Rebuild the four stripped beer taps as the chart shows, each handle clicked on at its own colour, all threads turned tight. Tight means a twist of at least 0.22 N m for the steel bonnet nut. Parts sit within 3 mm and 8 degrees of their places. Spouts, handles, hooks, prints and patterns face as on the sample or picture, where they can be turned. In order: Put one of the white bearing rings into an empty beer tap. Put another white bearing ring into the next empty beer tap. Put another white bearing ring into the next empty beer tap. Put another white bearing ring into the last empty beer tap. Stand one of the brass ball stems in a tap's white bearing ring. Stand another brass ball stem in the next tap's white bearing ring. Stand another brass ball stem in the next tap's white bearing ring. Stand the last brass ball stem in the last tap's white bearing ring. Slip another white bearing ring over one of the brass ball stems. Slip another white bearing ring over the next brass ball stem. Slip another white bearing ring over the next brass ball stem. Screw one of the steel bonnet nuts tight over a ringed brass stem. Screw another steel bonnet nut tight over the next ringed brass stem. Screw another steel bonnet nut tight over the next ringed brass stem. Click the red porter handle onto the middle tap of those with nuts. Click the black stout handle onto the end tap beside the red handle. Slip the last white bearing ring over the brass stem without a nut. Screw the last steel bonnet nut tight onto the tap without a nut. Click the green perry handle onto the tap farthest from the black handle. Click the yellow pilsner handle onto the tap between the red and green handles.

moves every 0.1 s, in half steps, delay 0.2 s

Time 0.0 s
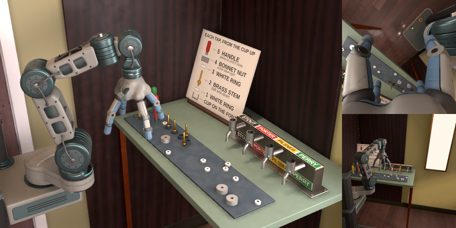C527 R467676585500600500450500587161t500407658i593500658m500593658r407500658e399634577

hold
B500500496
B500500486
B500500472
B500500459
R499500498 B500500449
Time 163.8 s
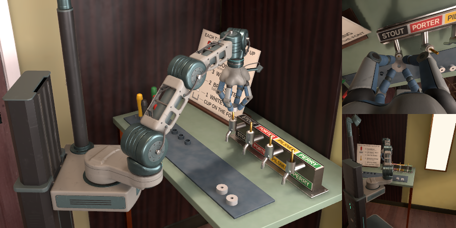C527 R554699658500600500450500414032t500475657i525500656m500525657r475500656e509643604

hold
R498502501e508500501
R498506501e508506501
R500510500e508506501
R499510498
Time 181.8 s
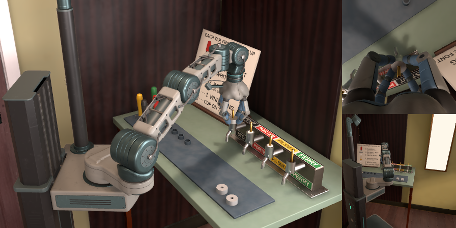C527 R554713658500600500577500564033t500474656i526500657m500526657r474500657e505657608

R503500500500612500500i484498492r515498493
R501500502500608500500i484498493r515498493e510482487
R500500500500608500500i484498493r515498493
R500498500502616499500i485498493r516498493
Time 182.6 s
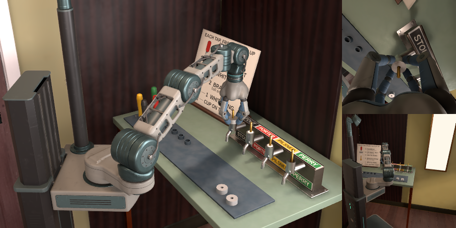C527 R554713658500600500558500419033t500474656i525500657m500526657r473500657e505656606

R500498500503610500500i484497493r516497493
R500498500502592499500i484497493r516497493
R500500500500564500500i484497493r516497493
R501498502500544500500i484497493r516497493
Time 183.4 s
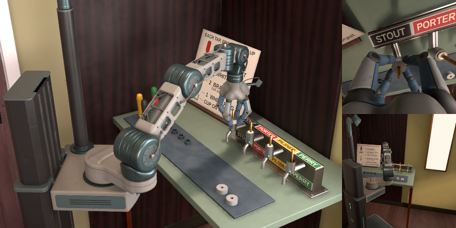C527 R554713658500600500442500418033t500474656i525500657m500526657r474500657e506651605

R501498502502580499500i484497493r516497493
R500500503500576500500i484496493r516497493
R500500503500540500500i484496493r516496493
Ri484496493r515496493
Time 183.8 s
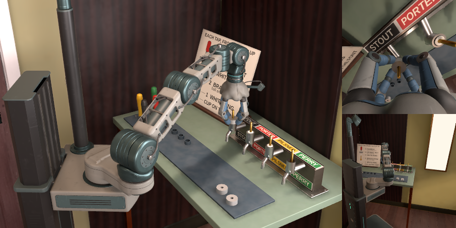C527 R554714658500600500412500453033t500475656i525500657m500526657r474500657e505658610

Ri484496493m500486494r515496493
Ri484496493r515496493
Rt500504498i492498497m500493497r508498497
Rt500499500i499500500m500499500r500500501
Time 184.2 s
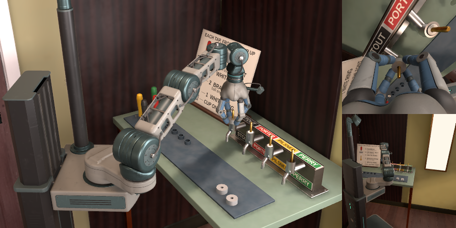C527 R554714658500600500407500463033t500475656i525500657m500526657r474500657e505658610

Rt500498500i502500500m500502500r498500500
Rt500497500i503500500m500503500r496500500
hold
R500500500r498500500
Ri501500499m500501500
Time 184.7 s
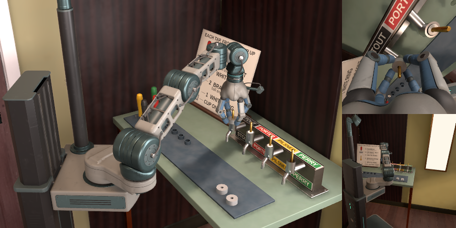C527 R554713658500600500407500462039t500472656i529500658m500529658r471500657e505657610

hold
R500500500500476500500
R500500500500432500500t500499500i502500500m500502500r499500500e501498504
R500500500500402500500t500498501
R500500500500394500500
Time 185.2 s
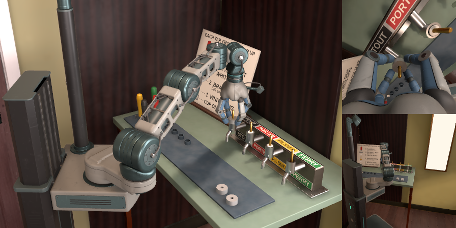C527 R554713658500600500410500456041t500471656i530500657m500530657r470500657e504657610

R500500497500392500500t500498501r499500500
R499498498500392500500
R500498500500392500500
R502498499503392500500
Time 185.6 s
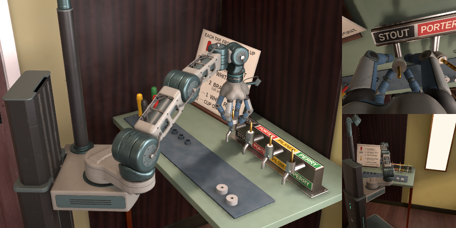C527 R554714658500600500467500406044t500469657i531500657m500532657r469500657e505657609

R502500499501392502500
R502500499500394500500
R501498502500394500500
R500500500500392500500
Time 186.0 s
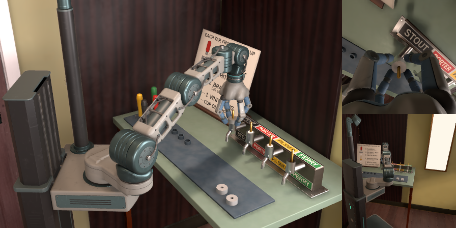C527 R554714658500600500546500411045t500468657i531500657m500532657r468500657e506658605

R498502501500392500500
R500500500501392502500
R500500500501392502500
R500500500500394500500
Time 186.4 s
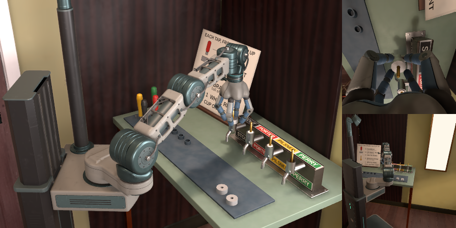C527 R554713658501600500599499483045t500468657i531500657m500532657r468500657e509658604

R499500498500394500500
R500500500500392500500
R500502500498392501500e455456508
R500502500498394501500
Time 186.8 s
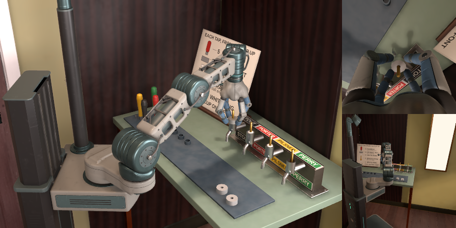C527 R554713658501600500580499560045t500468657i531500657m500532657r468500657e513658603

R498498491499376498500
R501496489499362496500
R502498493500370497500e490506500
R499498498499386498500e494498499
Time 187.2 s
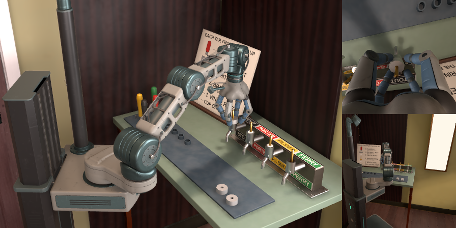C527 R554714659499600500531500595046t500467658i531500657m500532657r468500657e507652604

R498500501499392498500
R500500503500392500500
R500500500500392500500
R502500499500392500500e500506500
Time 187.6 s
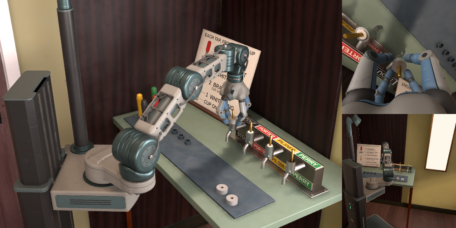C527 R554713658500600500444500583045t500468658i531500657m500532657r468500657e506652604

R500500500500392500500e498502501
R498498501502392499500
R500500500500390500500
R500500500500390500500
